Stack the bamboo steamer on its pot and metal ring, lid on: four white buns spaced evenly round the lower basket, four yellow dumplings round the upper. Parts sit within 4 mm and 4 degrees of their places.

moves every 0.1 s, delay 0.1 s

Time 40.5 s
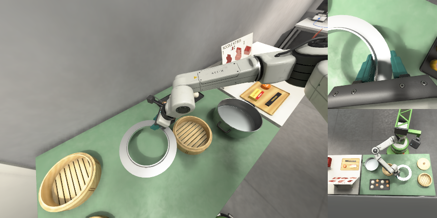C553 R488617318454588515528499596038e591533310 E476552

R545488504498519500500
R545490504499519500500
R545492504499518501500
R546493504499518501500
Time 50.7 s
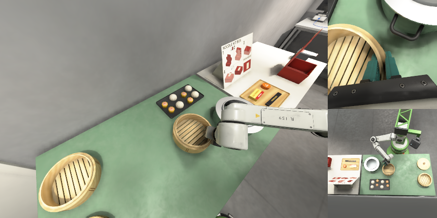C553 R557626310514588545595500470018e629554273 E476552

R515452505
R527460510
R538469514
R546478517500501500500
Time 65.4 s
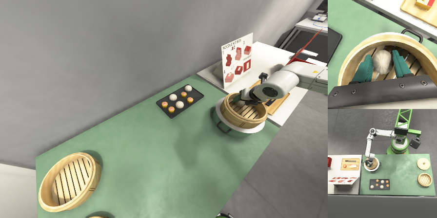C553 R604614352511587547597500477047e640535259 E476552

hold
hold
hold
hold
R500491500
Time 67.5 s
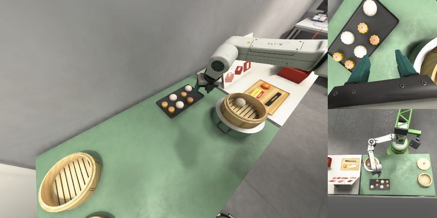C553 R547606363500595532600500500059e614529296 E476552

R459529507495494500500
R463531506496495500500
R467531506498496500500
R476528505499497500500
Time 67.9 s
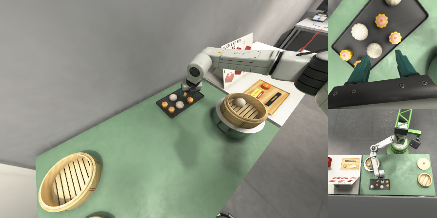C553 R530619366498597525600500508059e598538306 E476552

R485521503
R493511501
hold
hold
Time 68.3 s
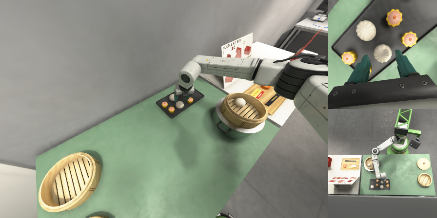C553 R524627367498597524599500510059e590544309 E476552

hold
R500508501500499500500
R499518503500497500500
R499526502
R500527500500498500497
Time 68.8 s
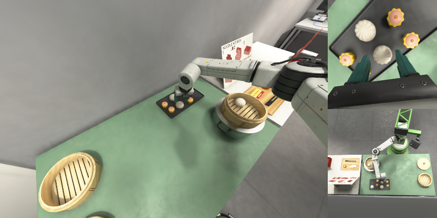C553 R524631368497597524599500512059e589547309 E476552

R499522499500499500496
R500513500
R500506500
hold
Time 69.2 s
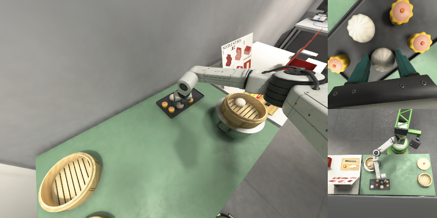C553 R524640368497597524599500514059e587552308 E476552

R500500500500500500497
hold
hold
hold
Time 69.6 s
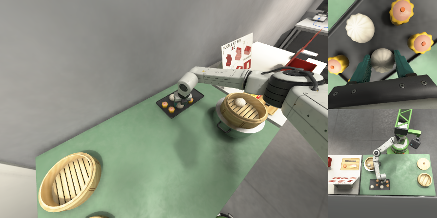C553 R524640368497597524599500514052e587552308 E476552

hold
R500499499500500500497
R500499499500500500496
R500500500500500500509
R500500500500500500497
R500499500500500500496
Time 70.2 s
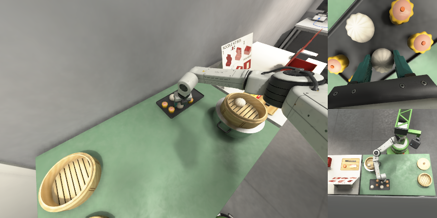C553 R524640368497597524599500514050e587552308 E476552

R500499500500500500509
hold
R500499500500500500497
hold
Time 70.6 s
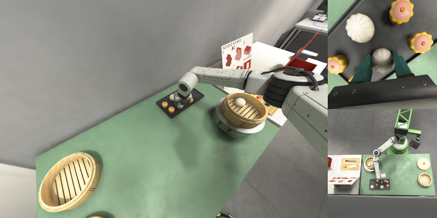C553 R524640368497597524599500514047e587552308 E476552

R500498500
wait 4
R500499500
hold
hold
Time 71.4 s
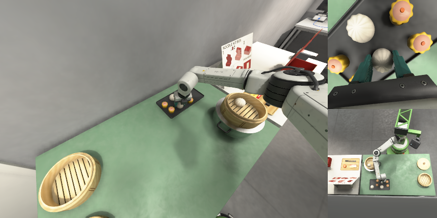C553 R524640368497597524599500514047e587552308 E476552

R501492500
R501482499
R505470497500501501500
R509462495
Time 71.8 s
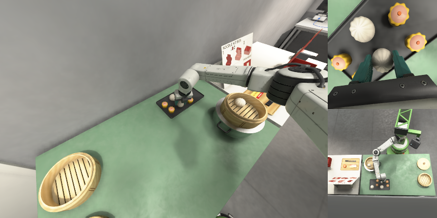C553 R524635368497597524599500513047e588550308 E476552

R517457491500503500500
R523458487500504499500
R530461484500504500500
R534466482499505500500
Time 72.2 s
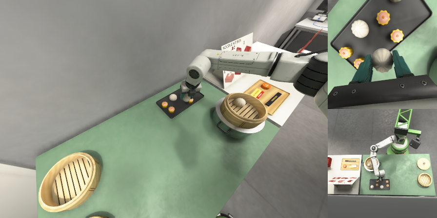C553 R532617363498597525600500509047e598539306 E476552

R537470480499505500500
R538473479499505500500
R541477478500505500500
R542480477500504500500
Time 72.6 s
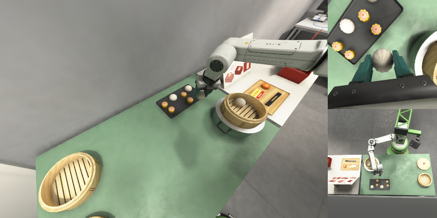C553 R549604355499597525600500502047e613529296 E476552

R544482477499504500500
R544485476499505500500
R544488476500505500500
R545491476500504500500
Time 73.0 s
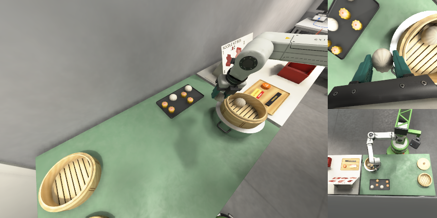C553 R568597344501597525600500495047e628523281 E476552

R546494475499504500500
R545498475499505500500
R544503476500504500500
R541508478500503500500
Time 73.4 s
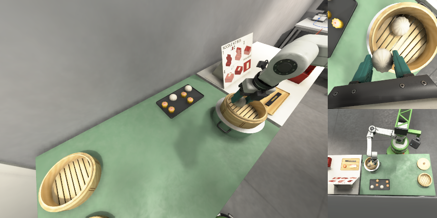C553 R587595334502597524599501488047e639520262 E476552

R531512483
R520512488
R510508494
hold
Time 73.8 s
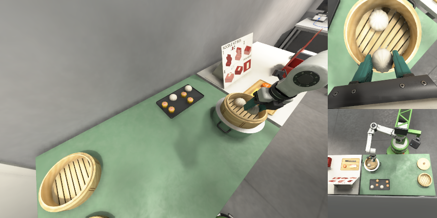C553 R600600327503597524599501486047e644522248 E476552

R501500500500501499500
hold
R500499500
R500500500
R500505500
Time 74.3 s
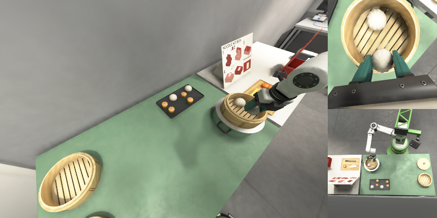C553 R600600327504597524599500485047e644522248 E476552

R500511500
R500519501
R500524500
R500524500
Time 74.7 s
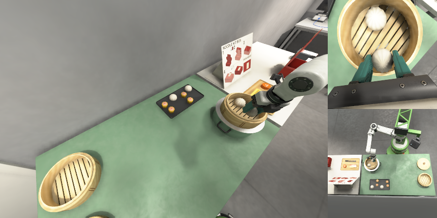C553 R600605327504597524599500485047e644525248 E476552

R500519500
R500514500
R500510500500500500512
hold
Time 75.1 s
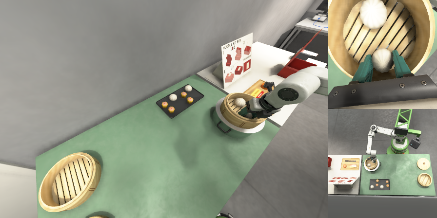C553 R600614327504597524599500485047e643530249 E476552

hold
hold
hold
hold
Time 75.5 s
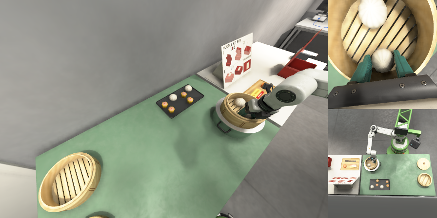C553 R600615327504597524599500486056e643531250 E476552

hold
hold
R500491500
R500480500
R499466500
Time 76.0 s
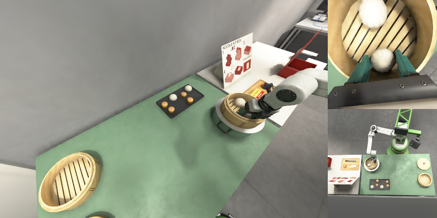C553 R600614327504597524599500485059e643530249 E476552

R495458503
R482461512500499500500
R467472522501499500500
R458484528502499500500
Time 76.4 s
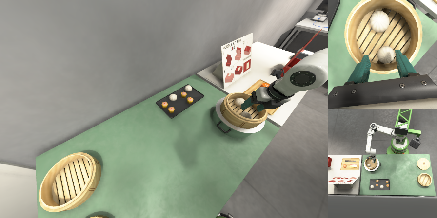C553 R597598330503597524599500486059e643521251 E476552

R456493530503499500500
R455500531503499500500
R455504531503499500500
R455507531503499499500
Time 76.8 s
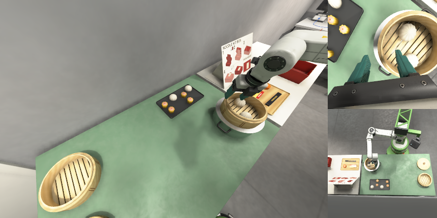C553 R578594342503596528599500487059e634520271 E476552

R455510530503499499500
R456512529503498500500
R457513529503498500500
R457515529503499500500
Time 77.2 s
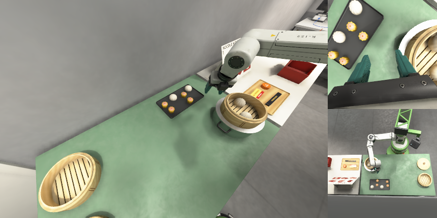C553 R558598356503595531599500489059e621523289 E476552

R456517529504499500500
R457518529504499500500
R458520528503499500500
R460523528503499500500
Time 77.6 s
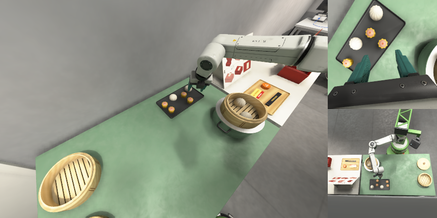C553 R539605368503593536600500491059e604530303 E476552

R461525527503498500500
R463529525503498500500
R467530523503499500500
R475527518
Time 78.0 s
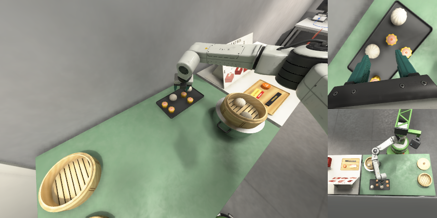C553 R522617380503592539600500493059e585538312 E476552

R484521511
R493511506501500500500
R498503502
hold
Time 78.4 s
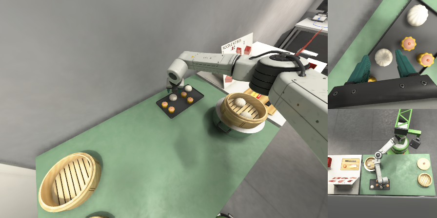C553 R514626385503592540600500493059e574545314 E476552

hold
R501509500500501500500
R500519500500503500500
R500526500
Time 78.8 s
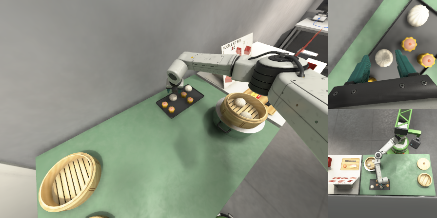C553 R514627386503591540600500493059e574546314 E476552

R500526500500502500497
R500521500500501500496
R500514499
R500507500
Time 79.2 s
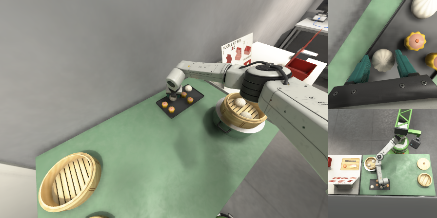C553 R514638386504592540599500490059e570552313 E476552

R500502500501500500497
hold
R501499500500500500500
hold
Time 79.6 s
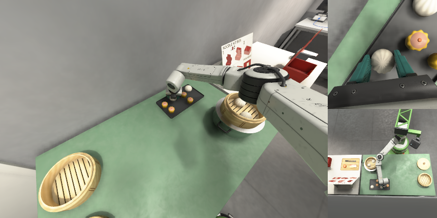C553 R514640386504591541599500490053e569553313 E476552

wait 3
R500500499500500500497
R500500499500500500496
R500500500500500500509
hold
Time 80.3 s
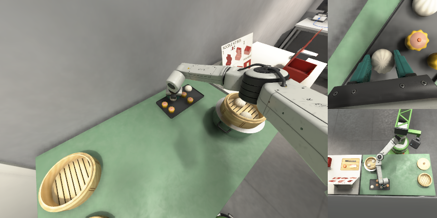C553 R514640385504591541599500490052e570553313 E476552

hold
R500499500500500500497
R500499500500500500496
R500498500500500500509
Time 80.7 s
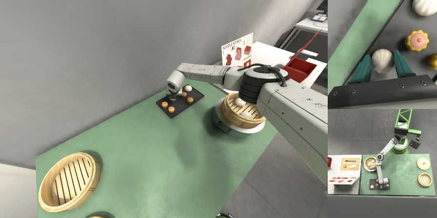C553 R514640386504591540599500490051e569553313 E476552

hold
R500498500
R500498500500500500497
hold
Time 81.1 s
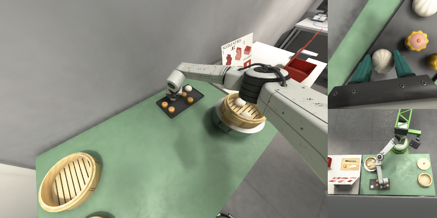C553 R514639386504591540599500490050e569553313 E476552

hold
R500500499500500500509
hold
hold
R500499500500500500497
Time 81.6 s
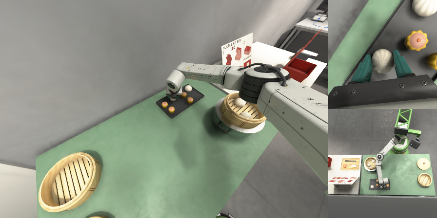C553 R514639385504591540599500490049e570552313 E476552

hold
hold
R500500500500500500509
hold
R500499500500500500497
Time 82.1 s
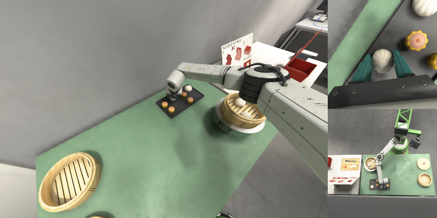C553 R514639386504591540599500490048e570552313 E476552

R500499500500500500496
R500499500500500500509
hold
hold
hold
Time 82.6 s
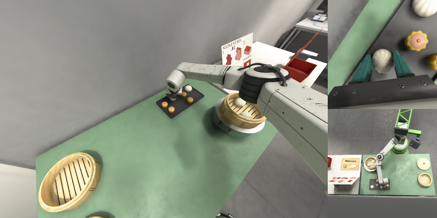C553 R514639386504591540599500490048e569552313 E476552

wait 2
R500492499
R502482499
R509471496500503500500
R518464492500506500500
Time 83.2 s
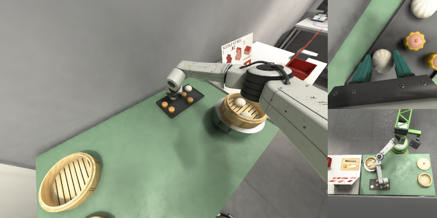C553 R514636385504591541599500490049e571550313 E476552

R526463488500511500500
R533466485500515500500
R535470483499518500500
R536473483499519500500
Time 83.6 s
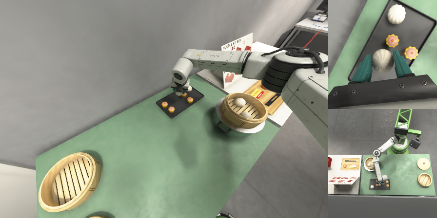C553 R525621381510591540597501475049e583540312 E476552

R536476483499518500500
R537477483500518500500
R538478482500519499500
R539480481499519499500
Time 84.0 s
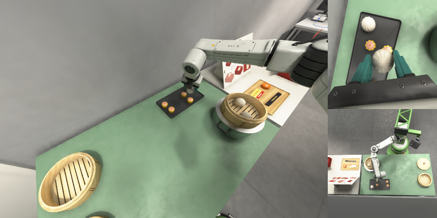C553 R540610374520591536586501450049e594532308 E476552

R539481481499519500500
R539482481499519500500
R539483481500519500500
R540484480500518500500
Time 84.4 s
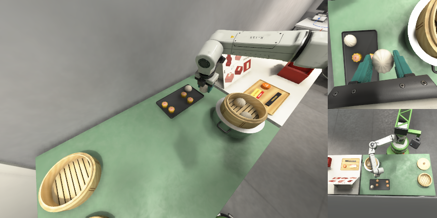C553 R557601365529591528569500428049e605527302 E476552

R540486480499518500500
R540487480499519500500
R540489480500518499500e521496481
R540490480500518499500
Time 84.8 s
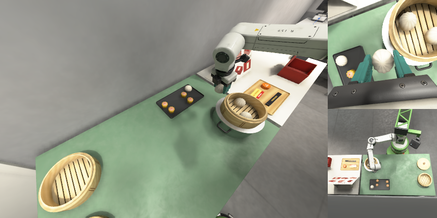C553 R574595357535592519546500411049e615522294 E476552

R540492480500518500500
R540494479500518500500
R541497478499518500500
R541501479499518500500
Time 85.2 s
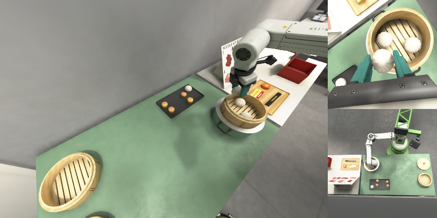C553 R592592348539591509521501402049e625521284 E476552

R542507479500516500500
R540513479500513500500
R531516484500507500500
R520516490500503499500
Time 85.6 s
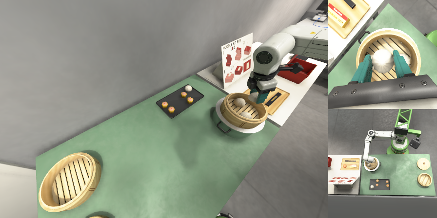C553 R610595339540592499497500400049e633523274 E476552

R509510495
R502503499
R500500500
hold
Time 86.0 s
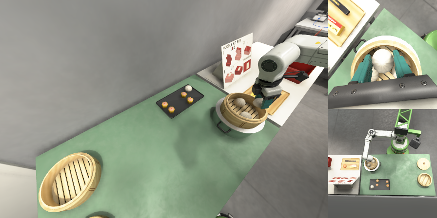C553 R615599336541591498494500400049e635525270 E476552

R500500500
R500505501
R499511501
R499519500
R500525500
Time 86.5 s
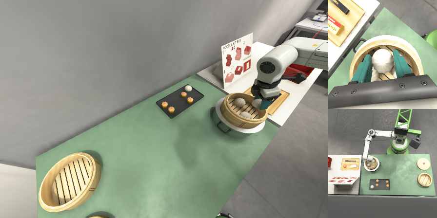C553 R615602337541591498495500400049e634526271 E476552

R500524500
R500519500
R500514500
R500510500500500500510
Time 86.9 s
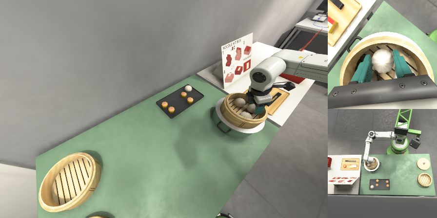C553 R615612337541591498494500400049e634532272 E476552

R500505500
hold
hold
hold
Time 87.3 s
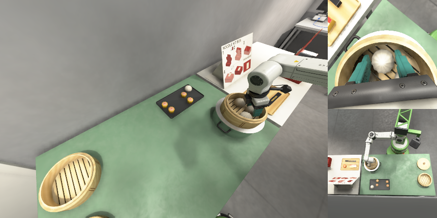C553 R615615337541591498494500400059e633534272 E476552

hold
R500491499
R500479500
R499466501
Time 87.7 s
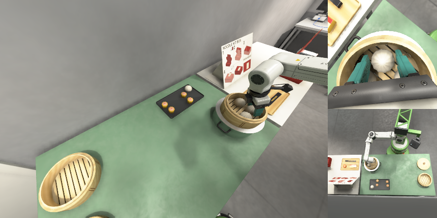C553 R615612336541591498494500400059e634533272 E476552

R496458504500498500500
R486461515500493500500
R476471526500488499500
R472484530500484499500
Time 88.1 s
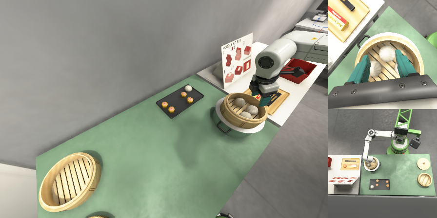C553 R611596341541591501502500400059e633523273 E476552

R473493529500482499500
R474498528500482498500
R474501528501481498500
R474503527501481499500
